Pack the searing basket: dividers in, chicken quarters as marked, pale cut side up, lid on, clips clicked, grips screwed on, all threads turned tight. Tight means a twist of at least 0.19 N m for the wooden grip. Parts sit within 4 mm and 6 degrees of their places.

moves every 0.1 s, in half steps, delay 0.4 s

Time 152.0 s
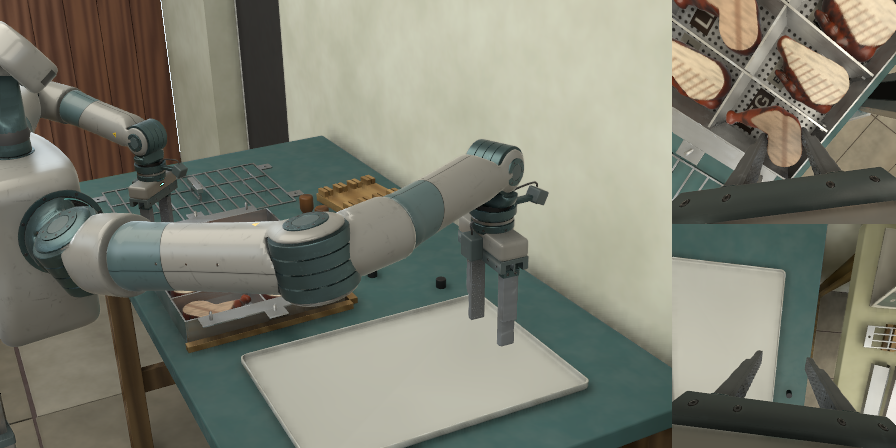C524 R549688561500600500535500406078e485626506 L388726732500600500463500407059e314641770

hold
L498500499500500500512
hold
hold
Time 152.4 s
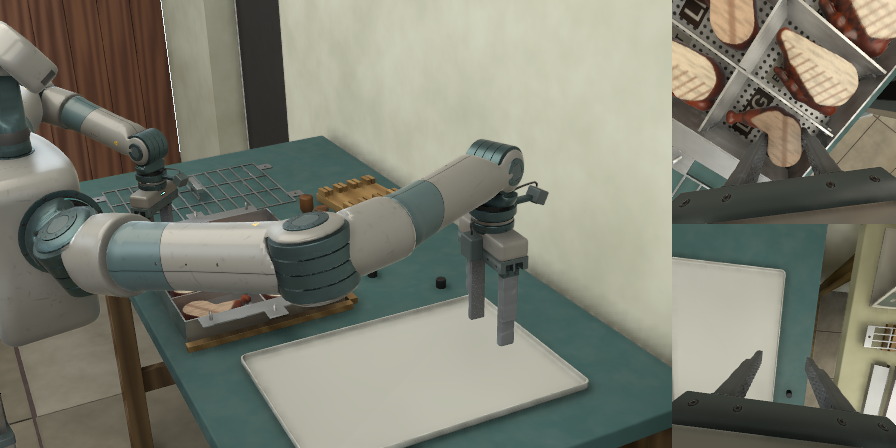C524 R549688561500600500535500406078e485626506 L388731732500600500463500407059e315642770

hold
L498488499
L498470499e496484500
L498442499e494472498
L498412499
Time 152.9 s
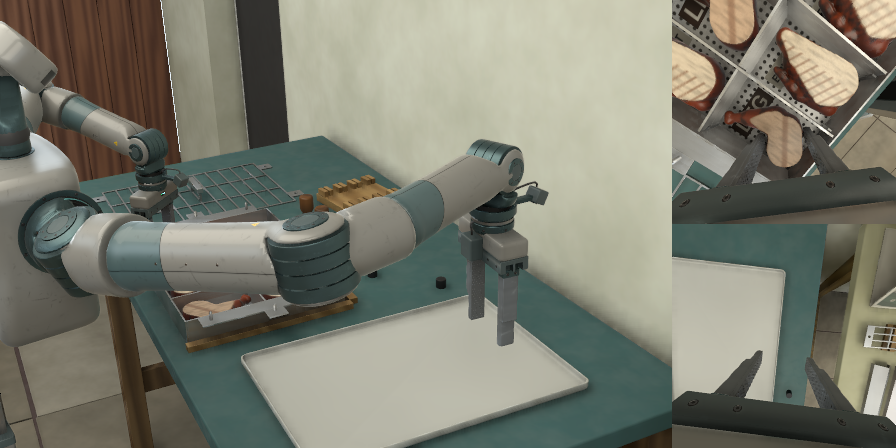C524 R549688561500600500535500406078e485626506 L388731732500600500463500407071e315642770

L498402523500504500500
L502412565500514500500
L504438610500524500500
L505464643500532500500
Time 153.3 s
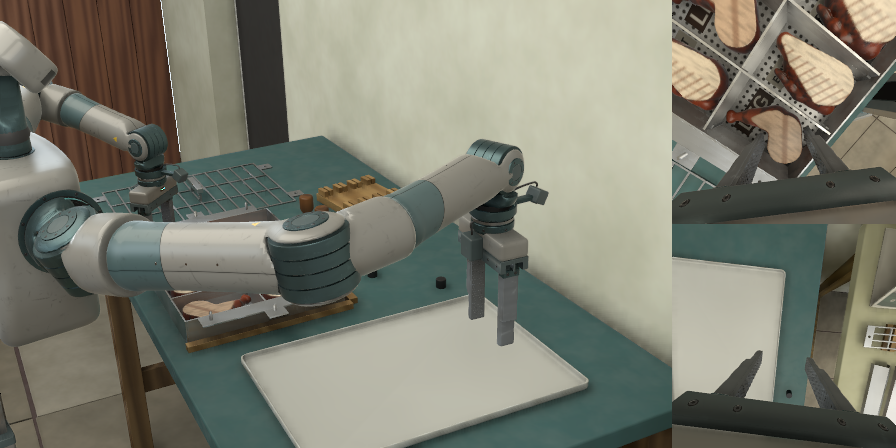C524 R549688561500600500535500406078e485626506 L389727732500600500463500407071e314640770

L505484660500536500500
L506494664500536500500e494500498
L507498665502536501500e510494502
L506500662502536501500
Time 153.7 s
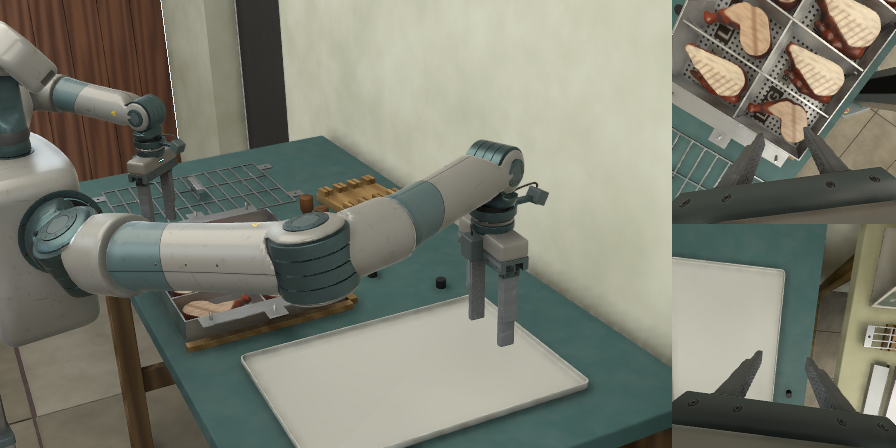C524 R549688561500600500535500406078e485626506 L389712741501600500457500410071e308637768

L508500663503536499500
L506500662503538499500
L508500663503536499500
L508500663504536500500
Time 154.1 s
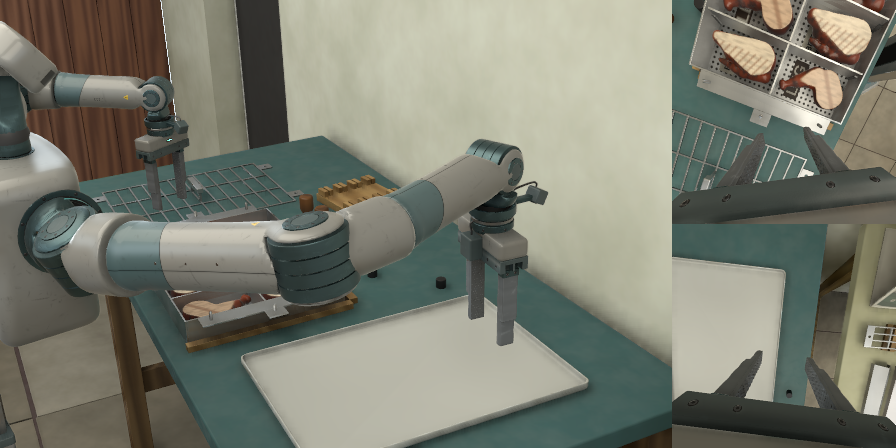C524 R549688562500600500535500406078e485626506 L391710768500600499439499421071e305637768

R498498499 L508502657504534500500e583492511
L508502646504534500500
L507504626504530500500
L504508606504524500500
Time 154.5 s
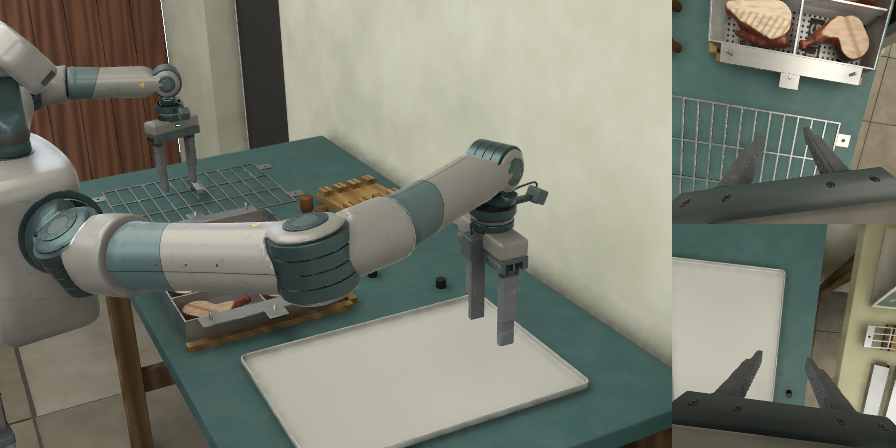C524 R549688562500600500535500406078e485626506 L392710795500600498423499436071e311637769

L503512578504518500500
L501516549
L501514526504506501500
hold
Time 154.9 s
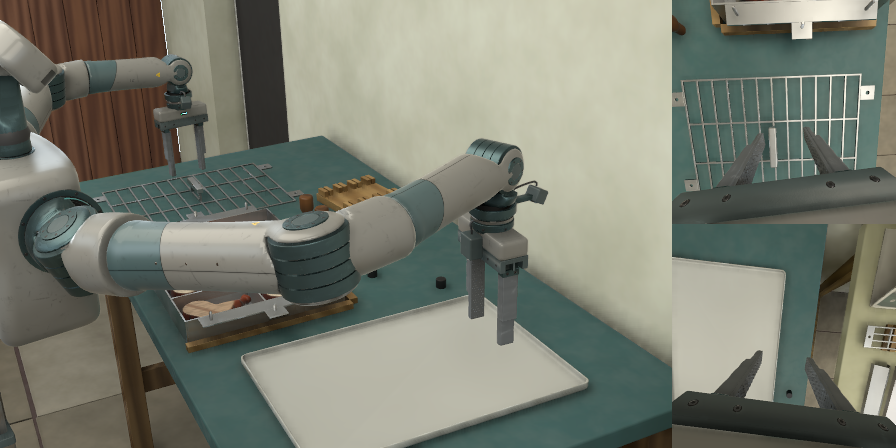C524 R549688562500600500535500406078e485626506 L394710821500600498412499452071e325636771

hold
hold
hold
hold
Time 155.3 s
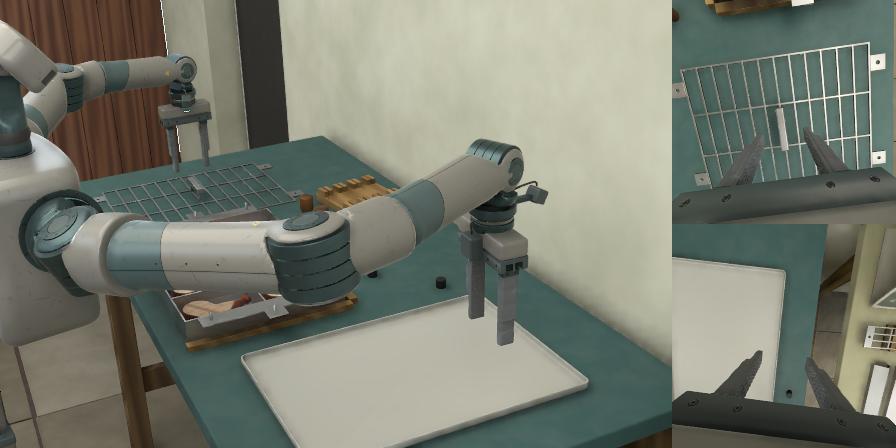C524 R549688562500600500535500406078e485626506 L394713831501600499409500459071e334638771

L499498497500500500464
hold
hold
hold
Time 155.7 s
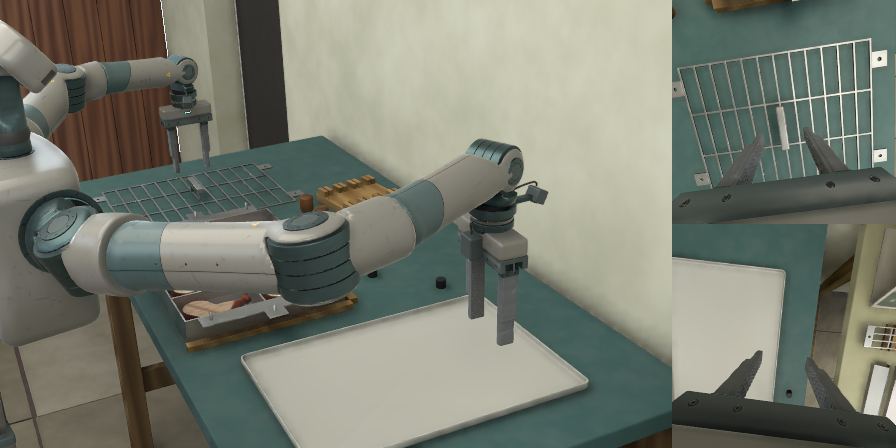C524 R549688562500600500535500406078e485626506 L394713832500600500409500460071e335638771

L498500499
L498512499
L500526500
L501544498
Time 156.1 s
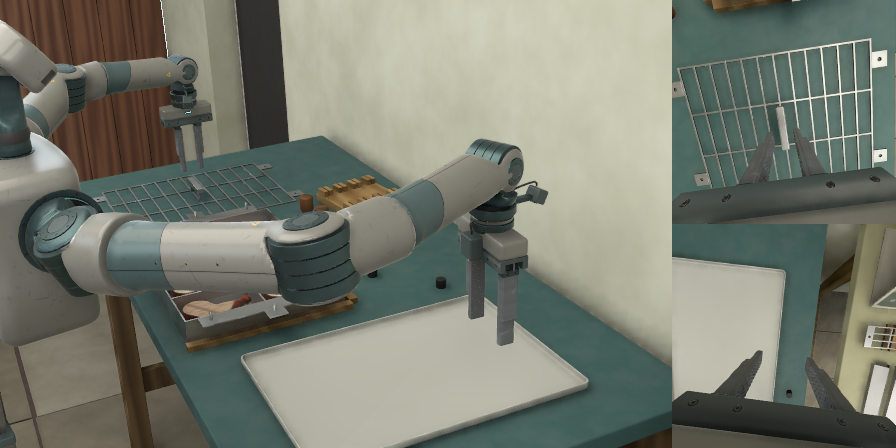C524 R549688562500600500535500406078e485626506 L394713832500600500409500460035e335638771

L503556499
L500558500
L500554500
L498540499
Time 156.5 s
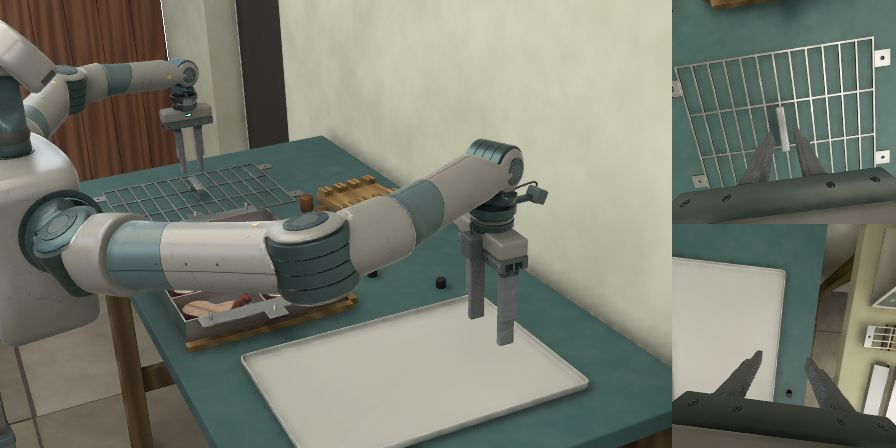C524 R549688562500600500535500406078e485626506 L394716832500600500409500459035e335639771

L499528497
hold
hold
hold
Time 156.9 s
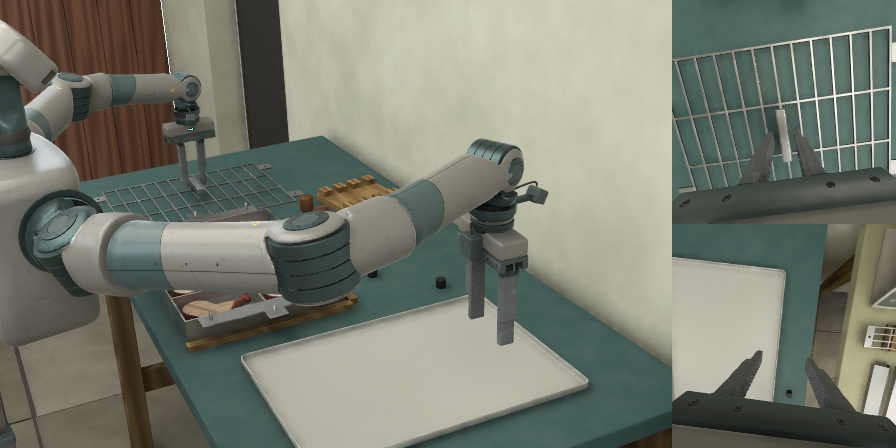C524 R549688562500600500535500406078e485626506 L395726832500600499409500459035e337643771

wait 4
L497496497
hold
hold
hold
L498498499500500500465
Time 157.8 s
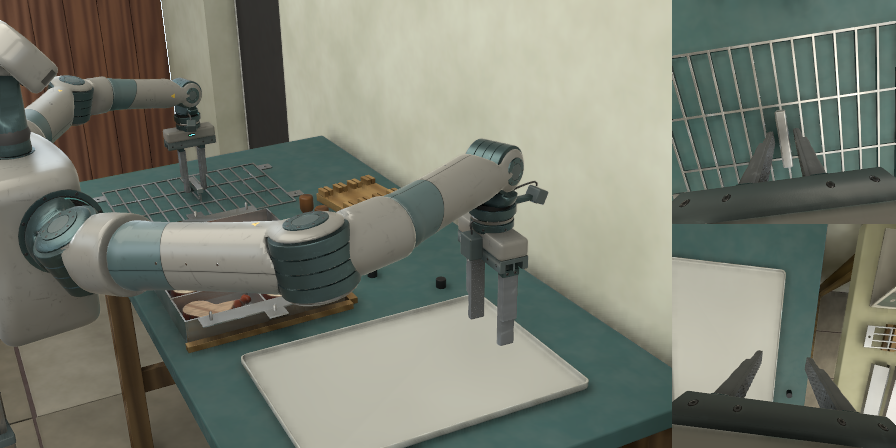C524 R549688562500600500535500406078e485626506 L395729832500600500409500460035e337645771

hold
hold
hold
L499496497
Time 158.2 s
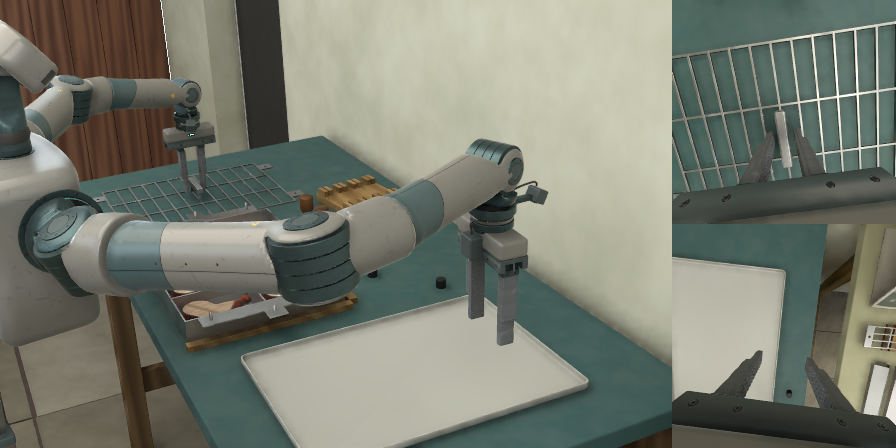C524 R549688562500600500535500406078e485626506 L395729832500600500409500460035e337645771

L499478497
L499454497
L499416497
L502390490501502498500e494450498
L510380461501512498500
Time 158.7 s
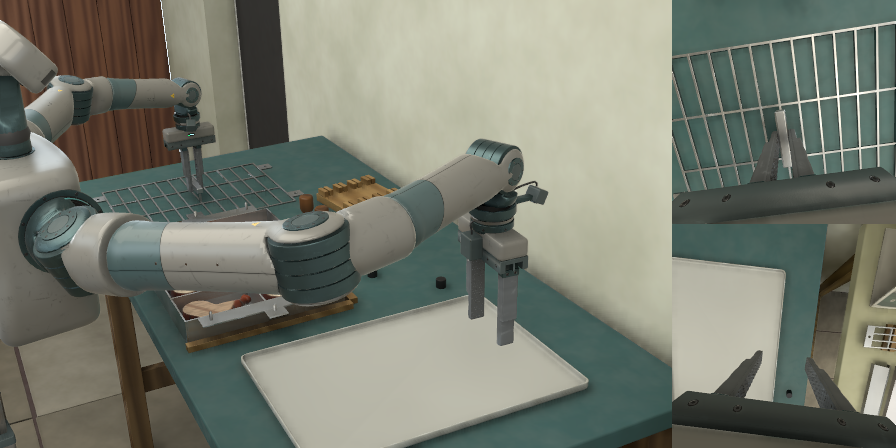C524 R549688562500600500535500406078e485626506 L395729832500600500409500460018e337645771

L519396426501526498500
L530428385500540500500
L539458359500550500500
L546480342498554499500
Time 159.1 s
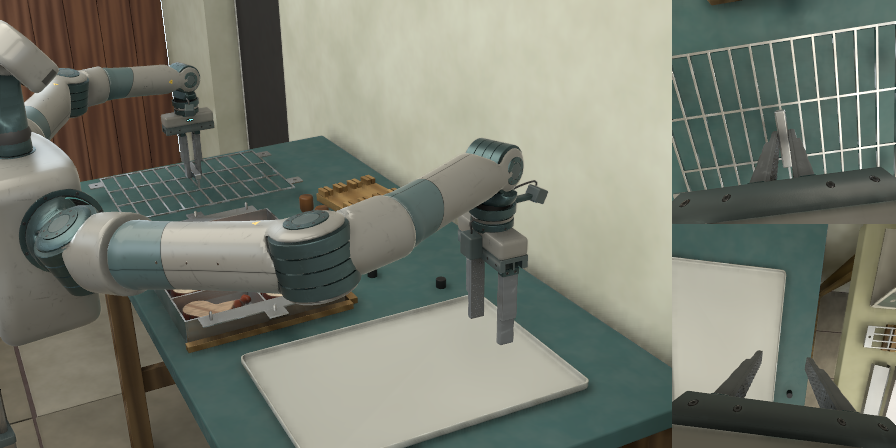C524 R549688562500600500535500406078e484626506 L395716832500600500408500460018e336641771

L546490336498556499500e484490498
L547494332496558499500
L547496332498558499500
L545496331497558501500
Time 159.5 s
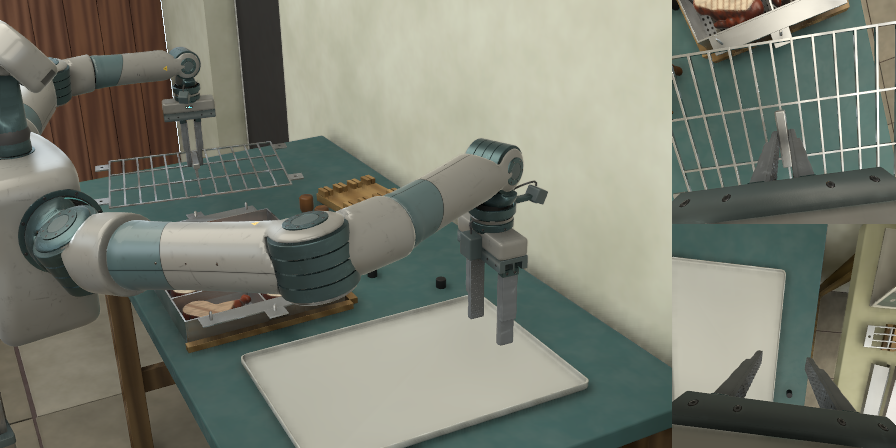C524 R549688562500600500535500406078e484626506 L400705813500600501402500483018e327634770

L545496331497558501500e542488501
L547496332497558501500e558484500
L547496332498558499500e565480498
L547496332498558499500e581480496
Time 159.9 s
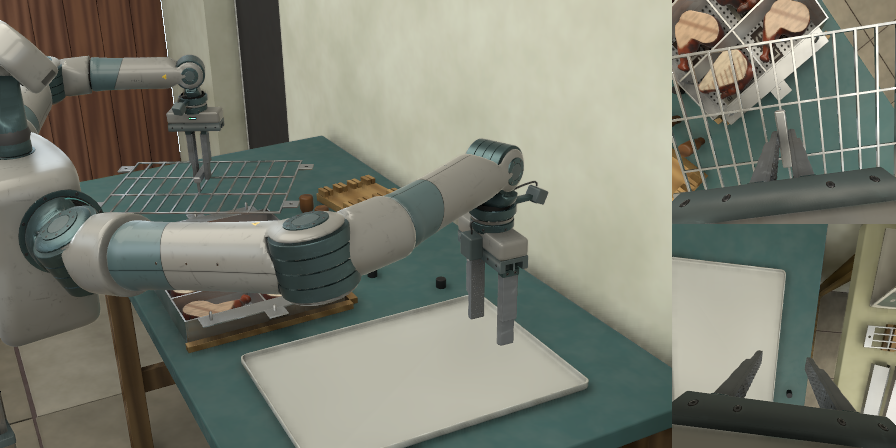C524 R549688562500600500535500406078e485626506 L408704786500600501401500517018e324633770

L547496332498558499500e595482492
L547496332497558501500e607482488
L545498331497558501500e617486483
L544498339497556501500e619484478
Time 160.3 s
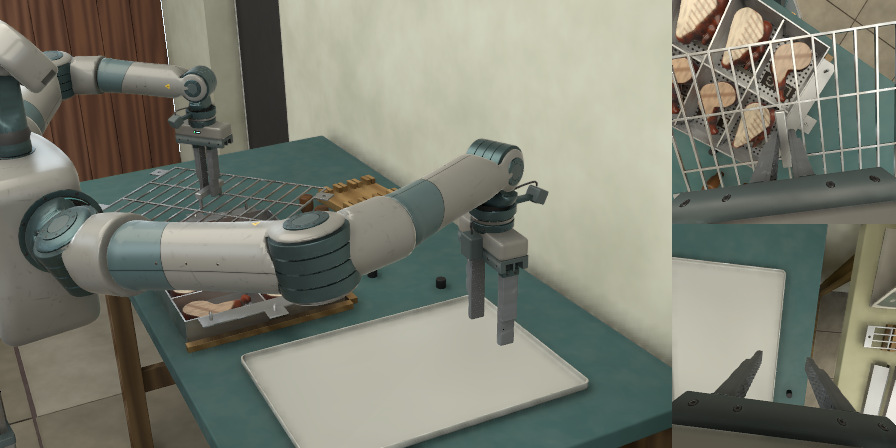C524 R550688562500600500535500406078e485626506 L416704758500600501413500549018e331630770

L540500351498552499500e617486473
L534506374498542499500e604494472
L527512399498534499500e586498474
L516516433498522499500e560506482
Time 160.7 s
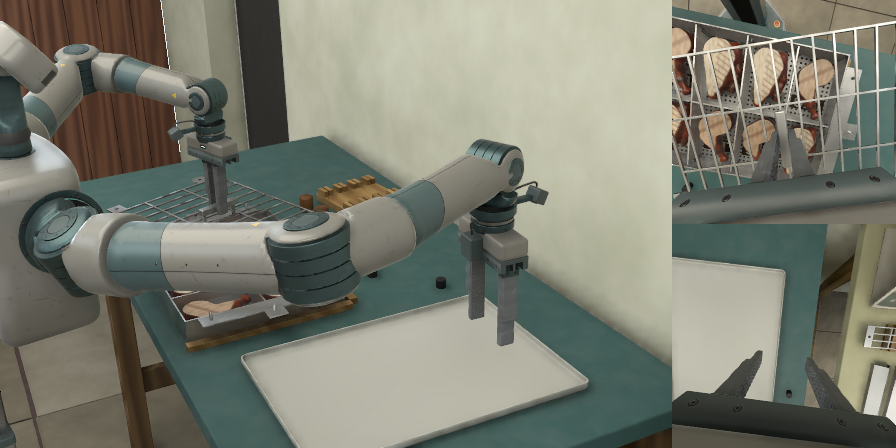C524 R550688562500600500535500406078e485626506 L425704727500600501438499578018e352626767

L508516460498514499500e538510489
L502510484e519508494
Le510506497
L496498499
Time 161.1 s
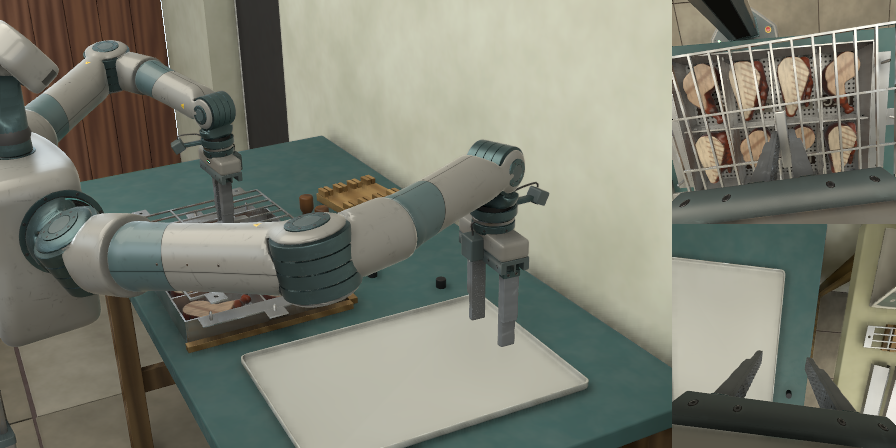C524 R550688561500600500535500406078e485626506 L431707708500600501457499590018e367625763

hold
hold
hold
hold
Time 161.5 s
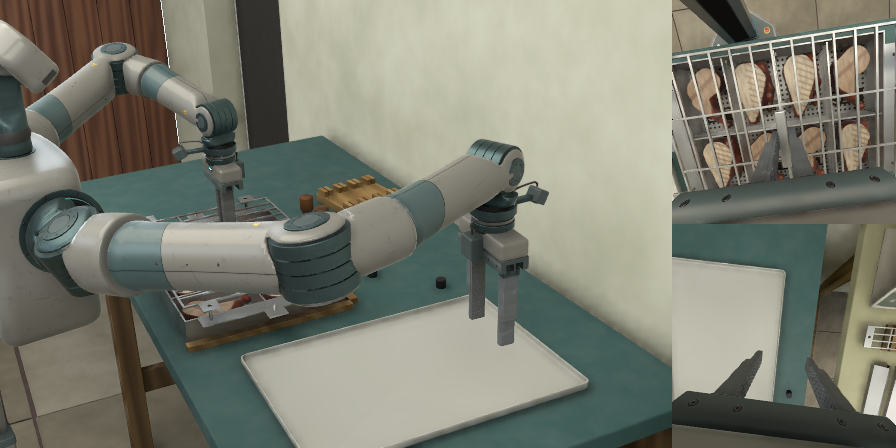C524 R550688562500600500535500406078e485626506 L431708706500600500459500591018e369626762

hold
L497496503
hold
L497496503
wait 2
L496504500
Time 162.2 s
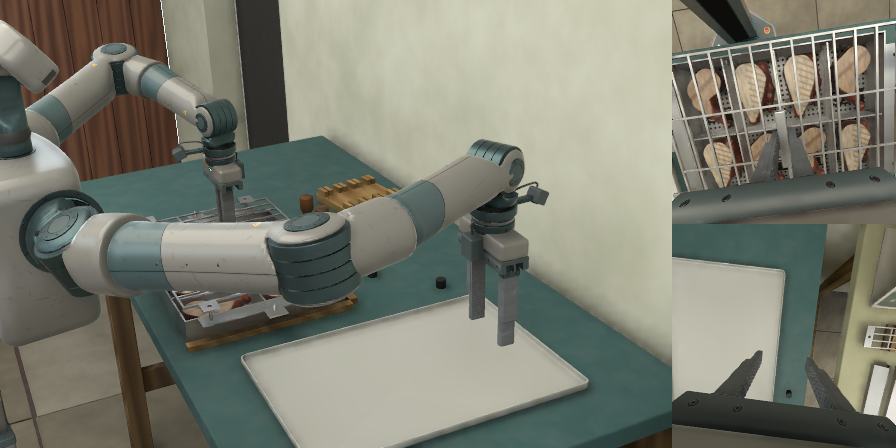C524 R550688561500600500535500406078e484626506 L431709706500600500459500591018e369626763

L496510500
L496516500
L496516500
L498516499
L498514499
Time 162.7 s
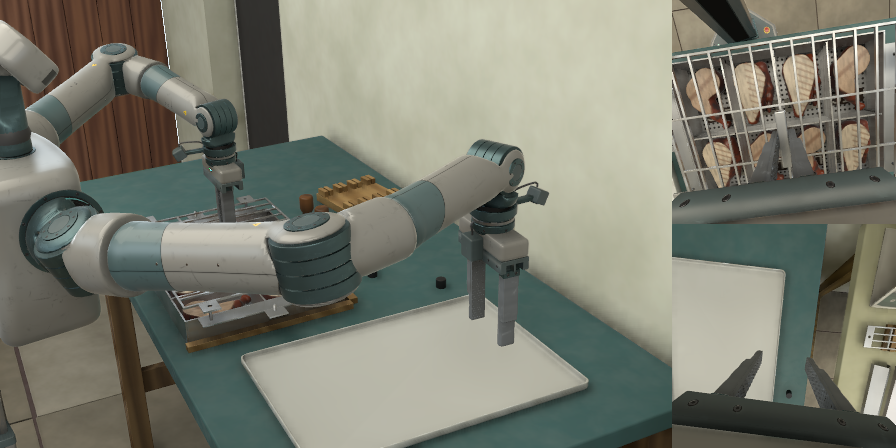C524 R550688561500600500535500406078e485626506 L431709706500600500459500591018e369627763

L498514499
L496510500
L496506500
hold
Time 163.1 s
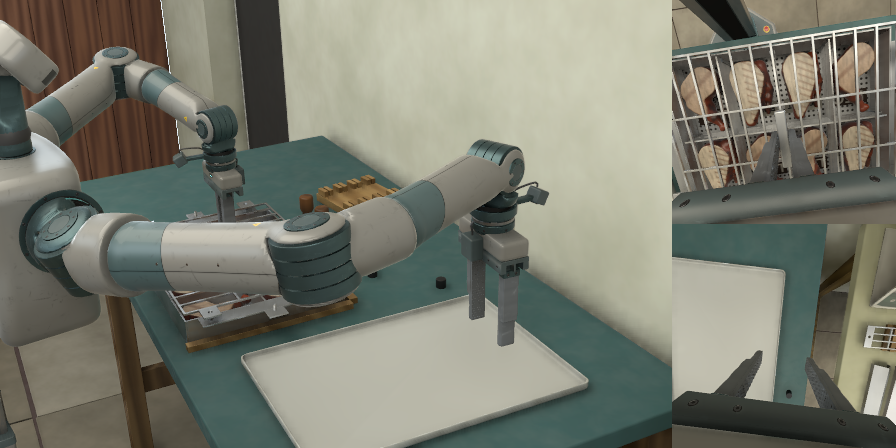C524 R550688561500600500535500406078e485626506 L431713706500600500459500591018e369629763

hold
L497502501500500500518
hold
hold
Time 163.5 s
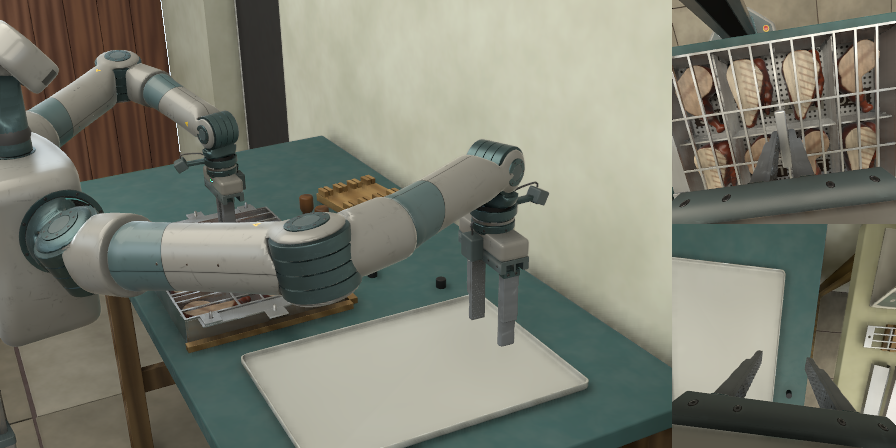C524 R550688561500600500535500406078e485626506 L431715706500600500459500591018e370630763

hold
L496496499
L496486499e501488498
L496470499e499482497
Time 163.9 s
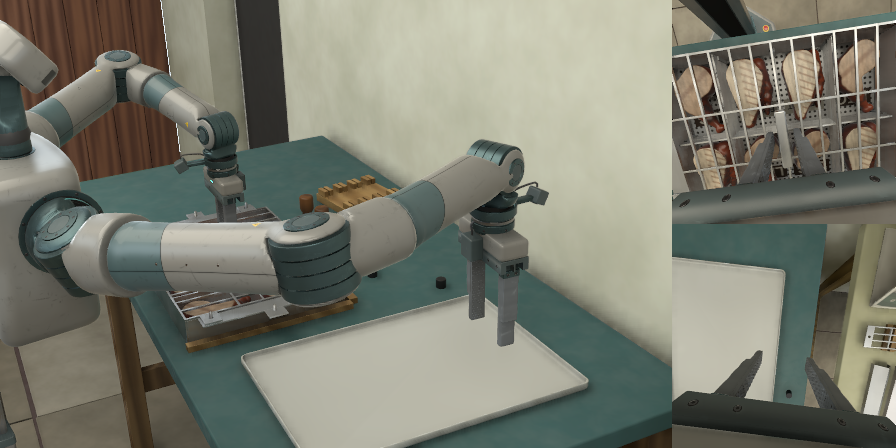C524 R550688561500600500535500406078e485626506 L431715706500600500459500591036e370631763

L497456501e494472498
L496448500e495472496
L497454501e494476498
L497466501e496484499
L497482501
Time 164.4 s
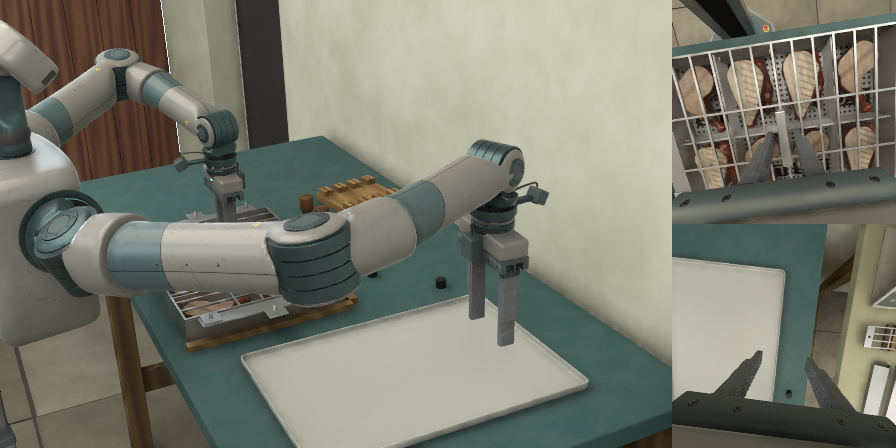C524 R550688561500600500535500406078e485626506 L431713706500600500459500591036e370628763

hold
hold
hold
B501499500
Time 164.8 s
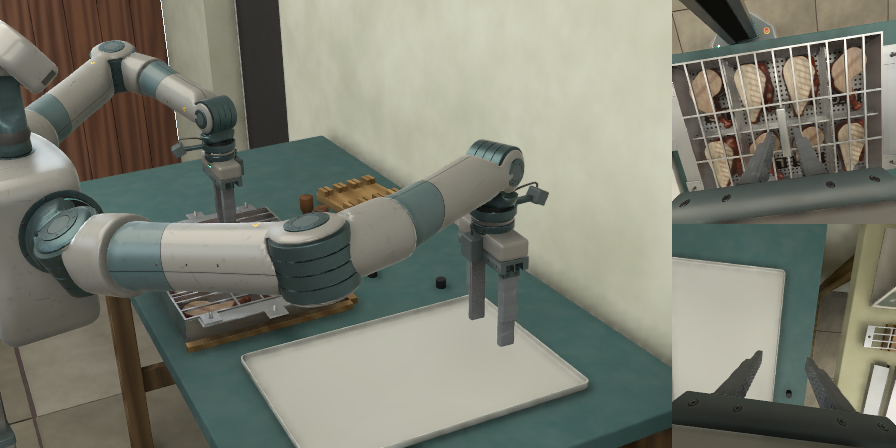C524 R550688561500600500535500406078e485626506 L431706706500600500459500591036e369625762

B506493499
B515481498
B525469498
B532460498
B534458497
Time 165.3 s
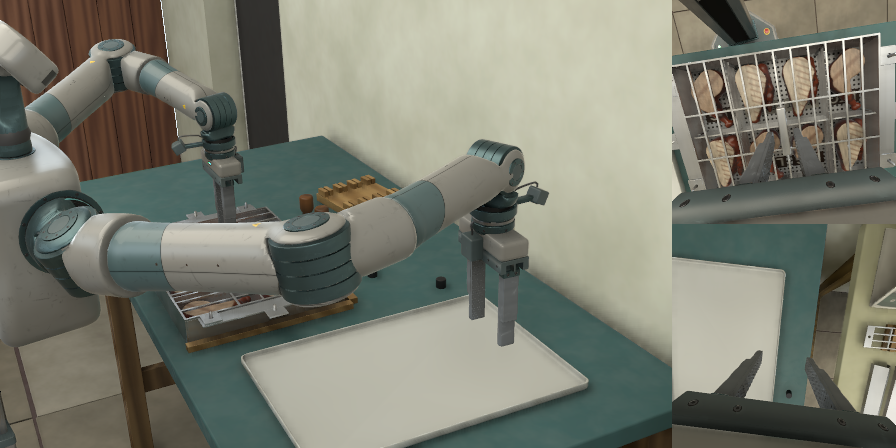C524 R550688561500600500535500406078e485626506 L431705706500600500459500591036e369624762

B531461497
B523471498
L484494503 B512484499
hold
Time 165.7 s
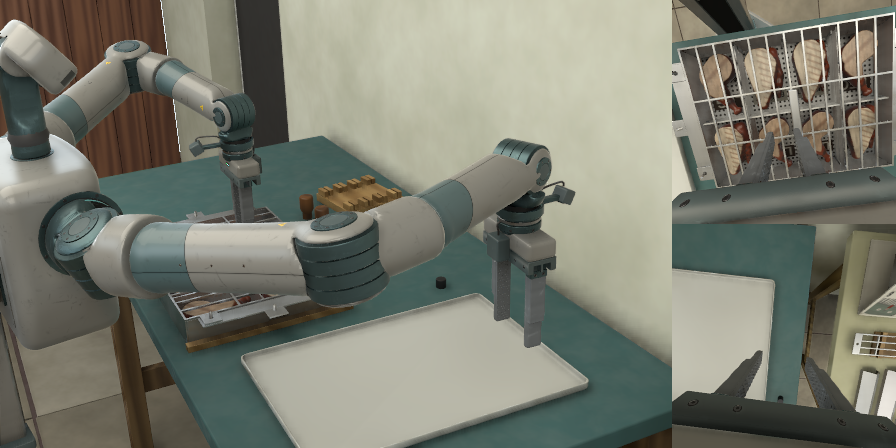C524 R562687556500600500535499406078e498626501 L445705702500600500460500591036e383624757

hold
hold
hold
hold
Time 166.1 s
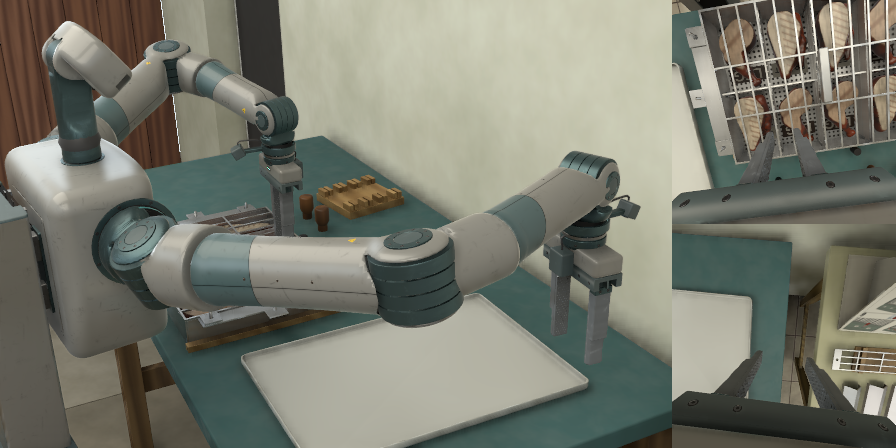C524 R579689548499600500534500406078e512626494 L463705694499600501460499592036e399624752

hold
hold
hold
hold
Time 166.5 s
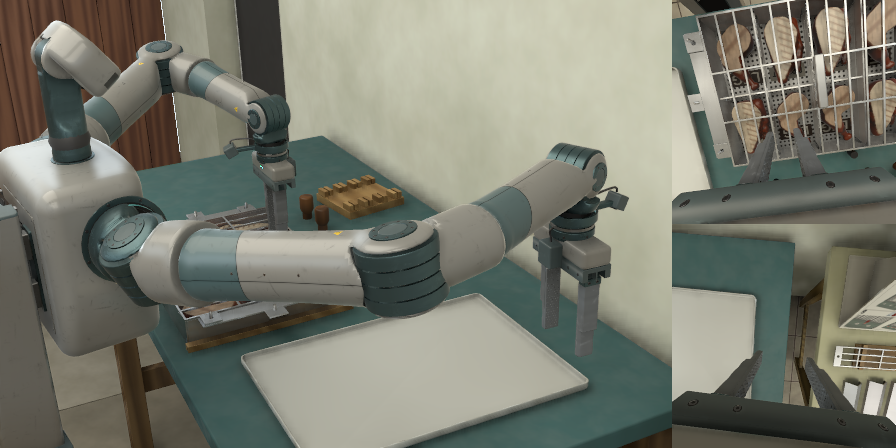C524 R576687549500600500534500406078e512626494 L460705696500600500460500592036e399624752

hold
hold
L502500501
L514498503500498500500
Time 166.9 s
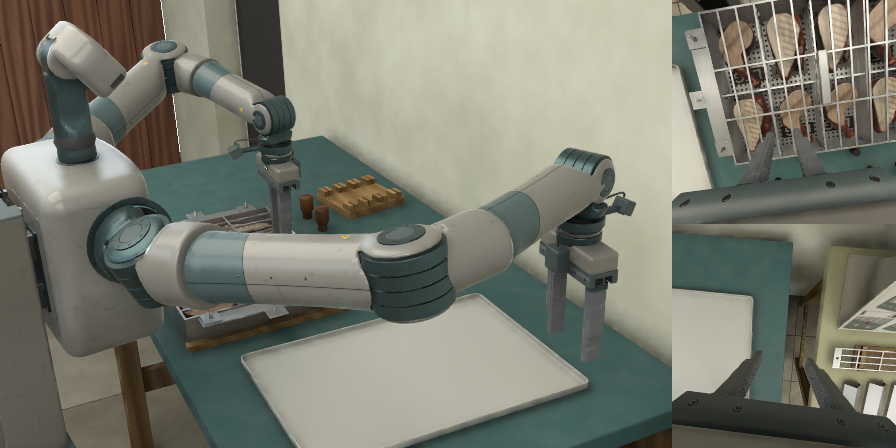C524 R578688549500600500534500406078e512626494 L461705695500600500460500592036e399624752

L532498505500496500500
L568498512500492500500
L603500517500488500500
L629500520500486500500e585506459
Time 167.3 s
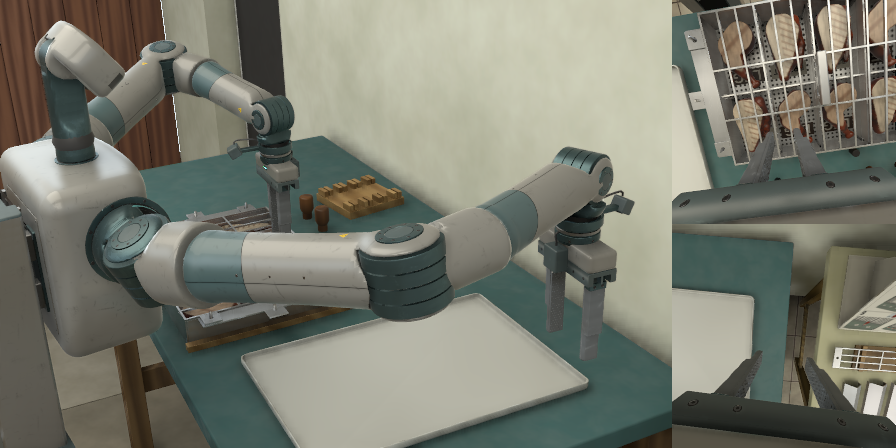C524 R578688549500600500534500406078e512626494 L461705695500600500460500592036e399624752

L641500522501484498500e593508451
L641506522501484498500e595512445
L635518522501484496500
L613538518501488498500
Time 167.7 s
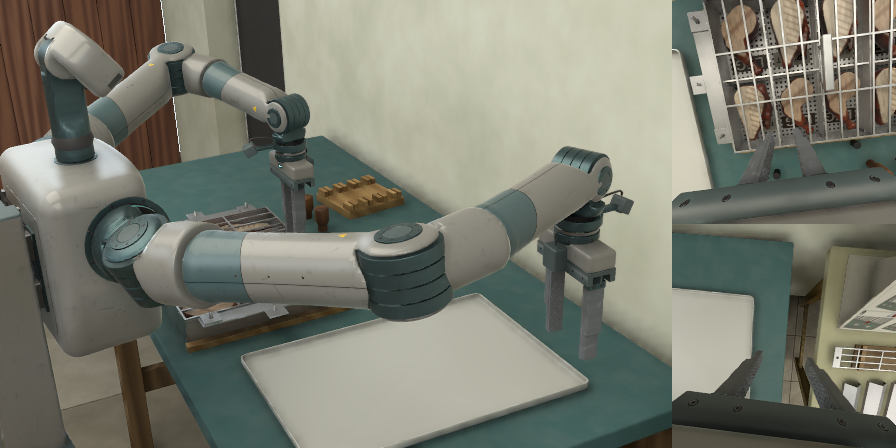C524 R577688549500600500534500406078e512626494 L471705697499600500457500590036e406625749

L591558514501490498500
L558568511
L534568506501496496500
L511554504
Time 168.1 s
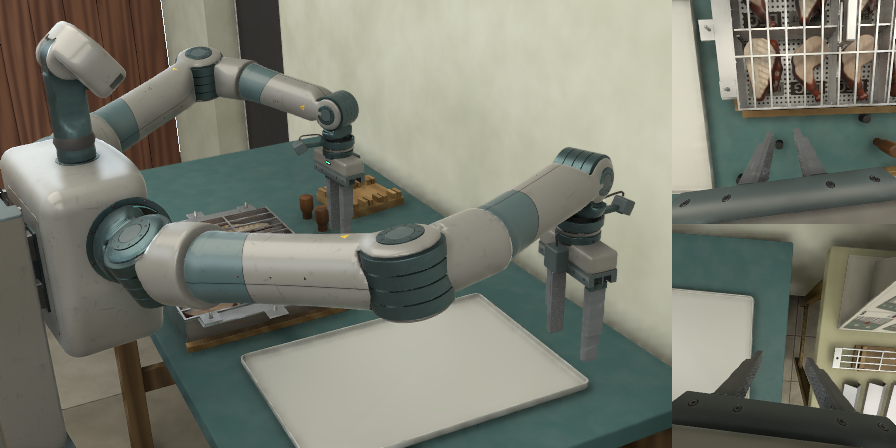C524 R578688549500600500534500406078e512626494 L495706700499600500448499586036e421627741

L502536501
L497518501
hold
hold
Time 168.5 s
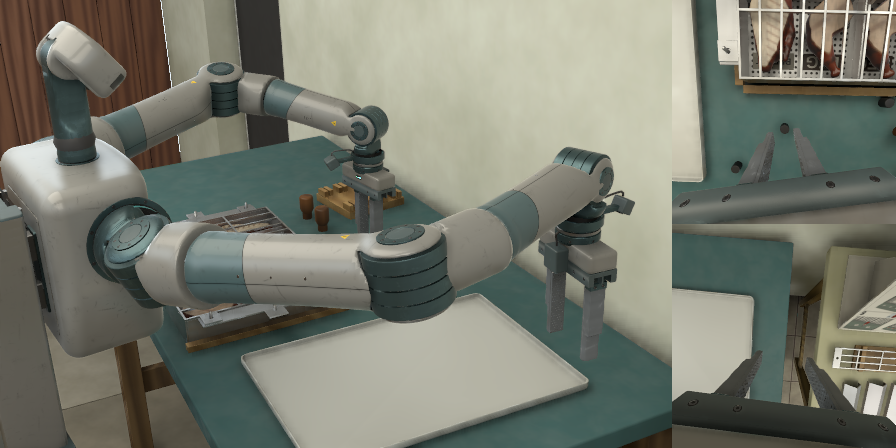C524 R578688549500600500534500406078e512626494 L508717702498600500445499583036e431634735

hold
hold
L497514501
L497530503
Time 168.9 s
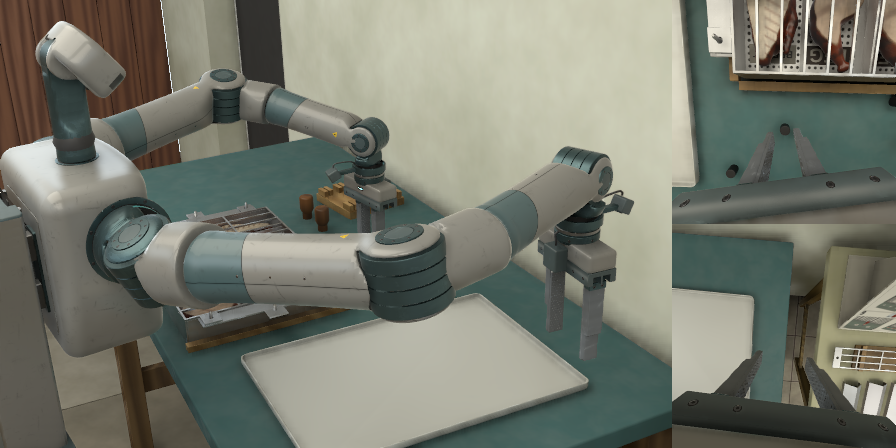C524 R578688549500600500534500406078e512626494 L509722702500600500444500583036e431637735

L495550502
L495556502
L497548503
L497534501
L497516501
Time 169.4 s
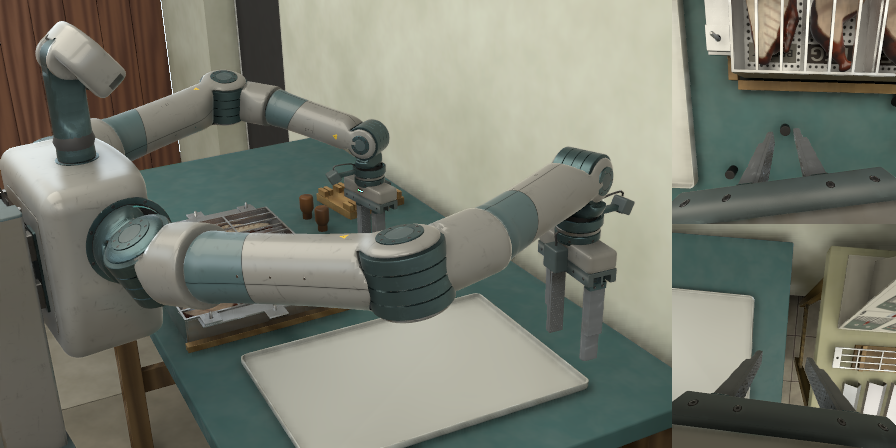C524 R578688549500600500534500406078e512626494 L509725703500600500444500583036e431640735

L496506500
hold
hold
hold
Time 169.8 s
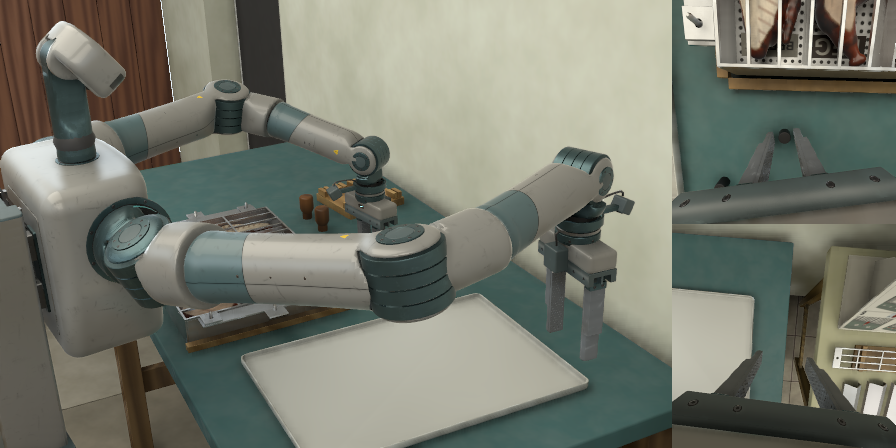C524 R578688549500600500534500406078e512626494 L509732703500600500444500583036e432644735

L497498501500500500465
hold
hold
hold
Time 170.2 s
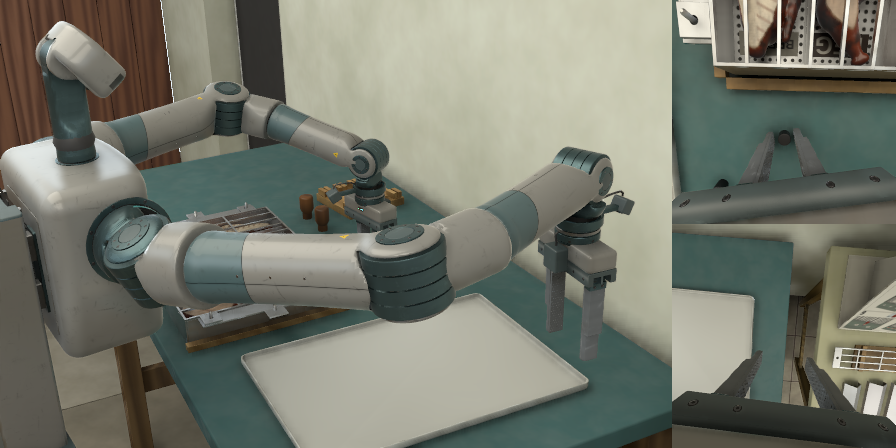C524 R578688549500600500534500406078e512626494 L508733703500600500444500583036e432644735

L497496501
L497480501e504484495
L497458501e501476498
L498424499e498460499
L495398502e493448502
L479386516e479440511
